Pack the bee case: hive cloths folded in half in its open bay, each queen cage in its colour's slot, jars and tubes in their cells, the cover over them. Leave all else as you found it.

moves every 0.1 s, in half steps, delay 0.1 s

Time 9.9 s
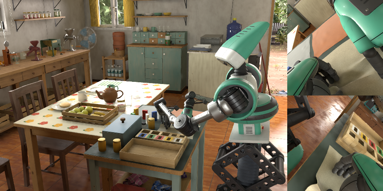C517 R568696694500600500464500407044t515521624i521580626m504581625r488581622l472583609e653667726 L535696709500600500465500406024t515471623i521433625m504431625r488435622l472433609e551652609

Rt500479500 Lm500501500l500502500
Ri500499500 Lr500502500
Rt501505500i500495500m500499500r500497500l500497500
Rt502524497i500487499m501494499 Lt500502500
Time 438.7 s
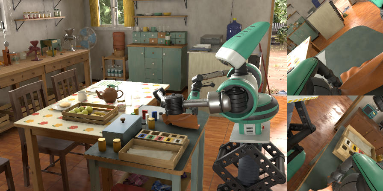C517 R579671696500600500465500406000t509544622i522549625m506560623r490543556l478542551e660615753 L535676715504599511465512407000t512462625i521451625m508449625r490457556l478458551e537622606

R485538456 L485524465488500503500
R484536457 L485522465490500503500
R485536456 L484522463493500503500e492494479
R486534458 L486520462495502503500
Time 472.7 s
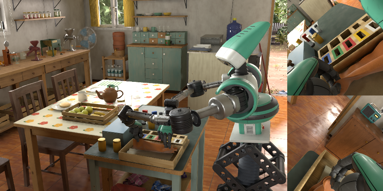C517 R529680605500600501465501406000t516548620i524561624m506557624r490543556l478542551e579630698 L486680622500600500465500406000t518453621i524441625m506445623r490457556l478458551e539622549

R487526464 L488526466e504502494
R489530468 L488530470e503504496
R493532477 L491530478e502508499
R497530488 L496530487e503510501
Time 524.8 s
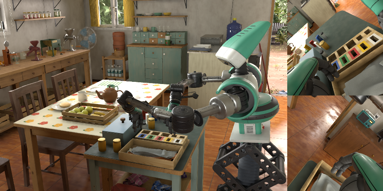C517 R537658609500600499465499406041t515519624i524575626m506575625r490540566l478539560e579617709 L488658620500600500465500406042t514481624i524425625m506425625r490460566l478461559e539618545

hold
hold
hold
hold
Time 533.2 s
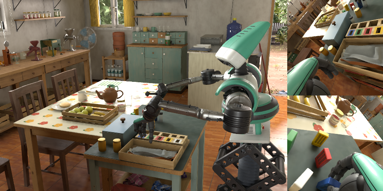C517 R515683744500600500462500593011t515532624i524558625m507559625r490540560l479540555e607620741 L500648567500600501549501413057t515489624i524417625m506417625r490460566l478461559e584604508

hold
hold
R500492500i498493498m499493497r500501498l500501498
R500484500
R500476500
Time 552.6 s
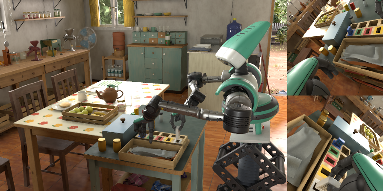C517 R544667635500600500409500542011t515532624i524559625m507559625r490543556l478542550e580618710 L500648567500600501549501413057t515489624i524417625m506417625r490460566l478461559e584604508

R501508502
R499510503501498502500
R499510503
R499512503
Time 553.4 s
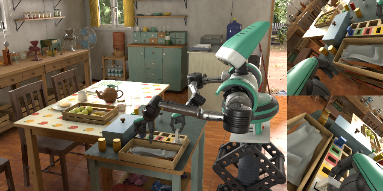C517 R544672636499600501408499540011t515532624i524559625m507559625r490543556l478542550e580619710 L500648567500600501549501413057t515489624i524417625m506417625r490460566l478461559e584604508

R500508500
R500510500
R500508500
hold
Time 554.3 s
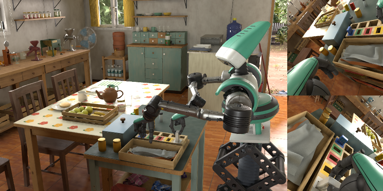C517 R544674636499600501408499540011t515532624i523559625m507559625r490543556l478542550e580619710 L500648567500600501549501413057t515489624i524417625m506417625r490460566l478461559e584604508

R500516500
R500520500
R501522502
R501522502
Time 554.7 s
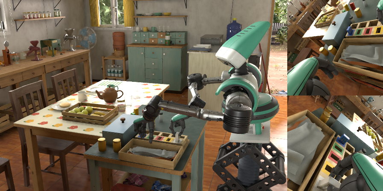C517 R544678636499600501408499540011t515532624i523559625m507559625r490543556l478542550e580621710 L500648567500600501549501413057t515489624i524417625m506417625r490460566l478461559e584604508

R500520500
hold
R500506500
hold
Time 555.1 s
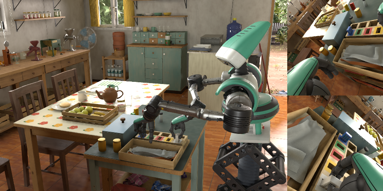C517 R544680636499600501408498540012t515532624i523558625m507559625r490543556l478542550e581623710 L500648567500600501549501413057t515489624i524417625m506417625r490460566l478461559e584604508

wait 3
Rt501506498i500497499m500497498
Rt501500500i500499500m500499500
Rt500499500i500501500m500501500
Rt500499500i500502500m500502500
Rt500498500i500503500m500503500
hold
hold
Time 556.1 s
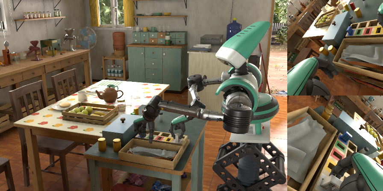C517 R544681636499600501408499540017t515529624i523561625m507561625r490543556l478542550e581623710 L500649567500600501549501413057t515489624i524417625m506417625r490460566l478461559e584604508

Rt500501500i500501500m500502500r500498504l500498504
Rt500498500i500505500m500505500r500499504l500499503
Rr500498507l501498506
Rr500500504l500499502
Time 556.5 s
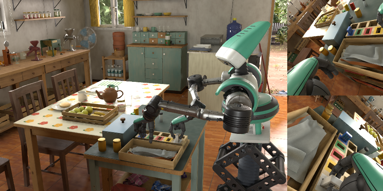C517 R544681636499600501408498540023t515528624i523565625m507566625r490541560l478540554e581623710 L500648567500600501549501413057t515489624i524417625m506417625r490460566l478461559e584604508

Rr500500504l501498503
Rt500496500i500504500m500503500r500500502l501499503
Rr500500502
Rt500497500
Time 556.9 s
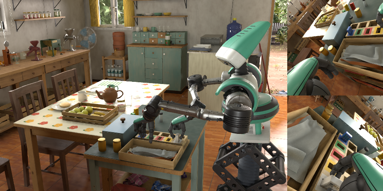C517 R544681636499600501408498540029t515525624i523569625m507569625r490541564l479538558e581623710 L500648567500600501549501413057t515489624i524417625m506417625r490460566l478461559e584604508

Rr500499501l500500501
Rr500499501
hold
Rr500500501
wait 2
R500484500m500501500
R501468502t500499500i500501500
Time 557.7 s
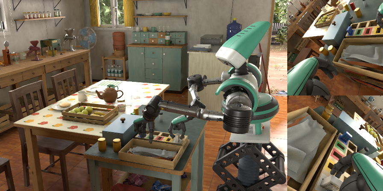C517 R544680636499600501408498540031t515524624i523570625m507570625r490540566l479538559e581622710 L500649567500600501549501413057t515489624i524417625m506417625r490460566l478461559e584604508

R501456502500502500500
R500450509499504498500t500498500m500501500e499474507
R492440535499508498500t500499500
R484434568499510498500t500499500i500501500m500501500
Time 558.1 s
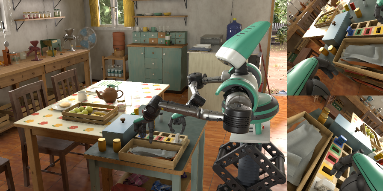C517 R543670639499600501409499543034t515522624i523571625m507571625r490540566l479538559e581617713 L500649567500600501549501413057t515489624i524417625m506417625r490460566l478461559e584604508

R482442591499512498500
R482458600500514500500
R486474600500518500500e547482566
R490484598500520500500t500499500i500501500m499501500e549486561
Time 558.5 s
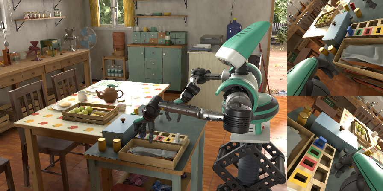C517 R540660659500600500414500551035t515522624i523572625m507572625r490540566l479538559e590613727 L500648567500600501549501413057t515489624i524417625m506417625r490460566l478461559e584603508

R496490597500522500500e552490557
R500494600500520500500
R500494602500520500500
R503496598502520499500
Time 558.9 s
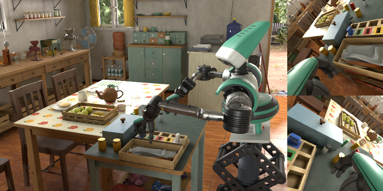C517 R539659679500600499423500563036t515521624i524573625m506573625r490540566l479538559e602612738 L500649567500600501549501413057t515489624i524417625m506417625r490460566l478461559e584603508

R505498593502518499500
R505498584500514500500e554494534
R504498554500510500500
hold
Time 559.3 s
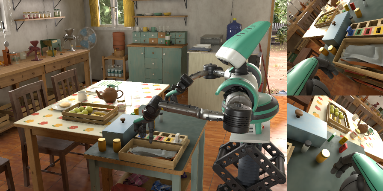C517 R540658696500600499430500571036t515521624i524573625m506573625r490540566l479538559e612612745 L500649567500600501549501413057t515489624i524417625m506417625r490460566l478461559e584604508

R500500500
hold
hold
hold
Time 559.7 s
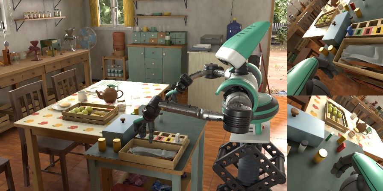C517 R540658696500600500430500572036t515521624i524573625m506573625r490540566l479538559e612612745 L500648567500600501549501413057t515489624i524417625m506417625r490460566l478461559e584604508

B500500504
B500500515
L500500500 B500499531
L500500500500498500500 B500499547
B500499560
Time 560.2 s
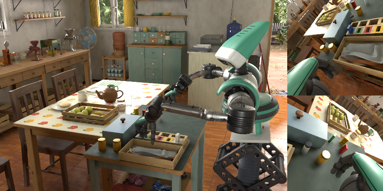C517 R536659690500600500426500567036t515521624i524573625m506573625r490540566l479538559e602612743 L503649559500600500554500416057t515489624i524417625m506417625r490460566l478461559e594604504

B500499568
L501500497 B500499572
B500499572
B499499567
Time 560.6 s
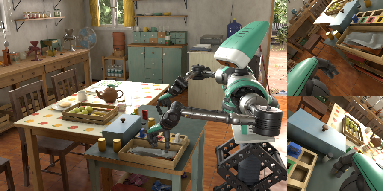C517 R526658670500600500414500552036t515521624i524573625m506573625r490540566l479538559e580612734 L519649535500600500570500428057t515489624i524417625m506417625r490460566l478461559e619603498

B499499558
B500499545
B500499530
B500499514
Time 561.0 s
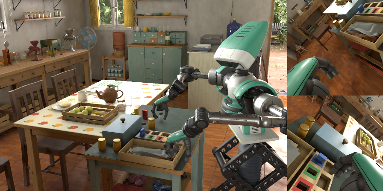C517 R521658653500600500407500538036t515521624i524573625m506573625r490540566l479538559e566611726 L535648518499600500580501440057t515489624i524417625m506417625r490460566l478461559e637603498

hold
hold
hold
hold
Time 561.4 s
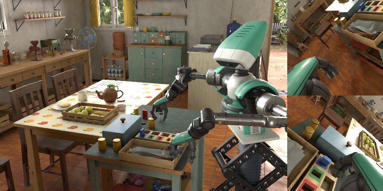C517 R520658652500600500407500537036t515521624i524573625m506573625r490540566l479538559e565612725 L536649517500600500581501441057t515489624i524417625m506417625r490460566l478461559e637603498

R492496529500510500500
R484494559500522500500
R478492579500530500500
R479494581500530500500
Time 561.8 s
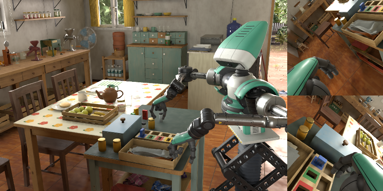C517 R518658659500600500411500545036t515521624i524573625m506573625r490540566l479538559e569612730 L536649517500600500581501441057t515489624i524417625m506417625r490460566l478461559e637603498

R479494581500530500500
R477494582500532500500e530492530
R478494584500534500500e528490526
R479496586500536500500
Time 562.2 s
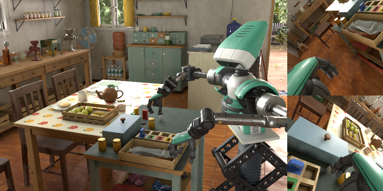C517 R513656676500600499423500564036t515521624i524573625m506573625r490540566l479538559e575610736 L536648517500600500581501441057t515489624i524417625m506417625r490460566l478461559e637603498

R479498586502536499500
R479498586503536501500
R481498585501536502500
R483498584500536500500
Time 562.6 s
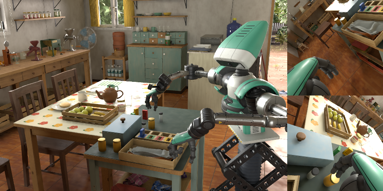C517 R509656694500600500442500582036t515521624i524573625m506573625r490540566l479538559e579611739 L536649517500600500581500441057t515489624i524417625m506417625r490460566l478461559e637603498

R483498584500538500500
R484500581500538500500e507494505
R486502580500538500500
R486502578502538499500
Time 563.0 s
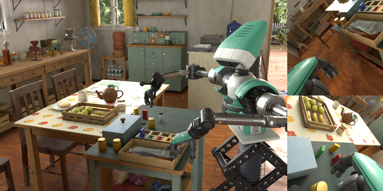C517 R506656711500600499466501594036t515521624i524573625m506573625r490540566l479538559e581610741 L536649517500600500581500441057t515489624i524417625m506417625r490460566l478461559e637603498

R488506577503538501500
R489508574501538502500
R491508573500536500500
R491508569500536500500
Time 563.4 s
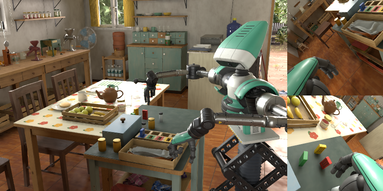C517 R503658727500600500493500600036t515521624i524573625m506573625r490540566l479538559e581611741 L536649517500600500581501441057t515489624i524417625m506417625r490460566l478461559e637603498

R491510564500536500500
R491512560501534502500
R490514554503532501500e483498488
R490516549502530499500
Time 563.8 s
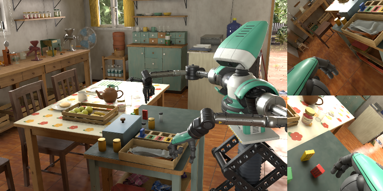C517 R502660740500600500518500598036t515521624i524573625m506573625r490540566l479538559e579612739 L536649517500600500581500441057t515489624i524417625m506417625r490460566l478461559e637603498

R490522543500526500500
R491532537500522500500
R494538534501520502500
R494540529501518502500
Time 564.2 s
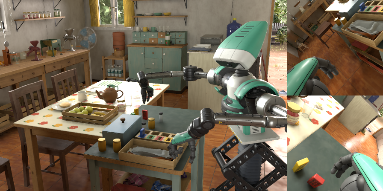C517 R500665749501600500535500594036t515521624i524573625m506573625r490540566l479538559e575614736 L536649517500600500581501441057t515489624i524417625m506417625r490460566l478461559e637604498

R497524517
R498510505500504500500
hold
hold
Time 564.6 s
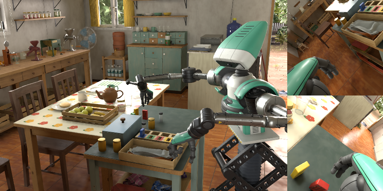C517 R499670752500600500542500591036t515521624i524573625m506573625r490540566l479538559e574615734 L536649517500600500581500441057t515489624i524417625m506417625r490460566l478461559e637604498

R499514503
R496532506500502500500i500501500
R496544506i500499500
R496546502500502500500t500501500i500498500m500498500
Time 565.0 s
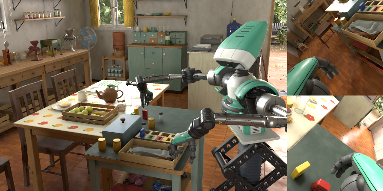C517 R499674753500600500543500590037t515521624i524573625m506573625r490540566l479538559e573617733 L536649517500600500581500441057t515489624i524417625m506417625r490460566l478461559e637604498

R500544500t501504500i500499500l500501500
R500540500t500501500i500499500
R500524500t500503500i500499500m500498500
Rt500499500m501500500
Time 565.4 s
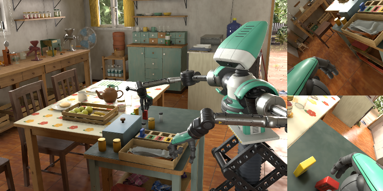C517 R499683753500600500543500590033t515524624i523572625m506571625r490541566l479539559e572620732 L536649517500600500581500441057t515489624i524417625m506417625r490460566l478461559e637604498

hold
Rm500501500
Rt500502500i500498500m500497500
Rt500504500i500496500m500495500
Rt500504500m500495500
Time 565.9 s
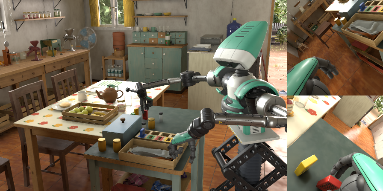C517 R499683753500600500543500590029t515525624i523569625m506568625r490541566l479539559e572620732 L536649517500600500581500441057t515489624i524417625m506417625r490460566l478461559e637604498

Rt500504500i500496500m500495500
Rt500504500i500496500m500495500
Rt500504500i500496500m500495500
Rt500504500i500496500m500495500
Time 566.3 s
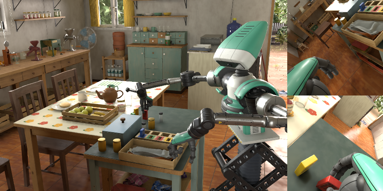C517 R499683753500600500543500590018t515529624i523564625m506562625r490541566l479539559e572620732 L536649517500600500581500441057t515489624i524417625m506417625r490460566l478461559e637604498

Rt500504500i500496500m500495500
Rt500504500i500496500m500495500
Rt500499500i500496500m500500499
hold
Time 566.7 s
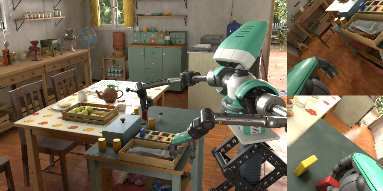C517 R499683753500600500543500590014t515531625i524560625m507559626r490541566l479539559e572620732 L536649517500600500581500441057t515489624i524417625m506417625r490460566l478461559e637604498

Rt500506498i500499499m500496498r500500499
Rt501513497i499498499m499493498r500500497l500500498
Rt501516496i499496499m499492498
Rt501514496i499495498r500500497l501500497
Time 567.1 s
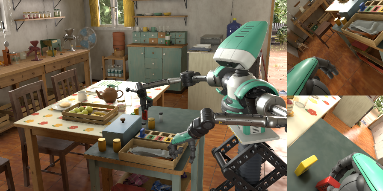C517 R499683753500600500543500590012t515533624i523560625m506558625r490541564l478539558e572620732 L536649517500600500581500441057t515489624i524417625m506417625r490460566l478461559e637604498

Ri499494498r500500497
Rl501501498
Rr500500497l500501498
hold
Rr500500497l500500498
hold
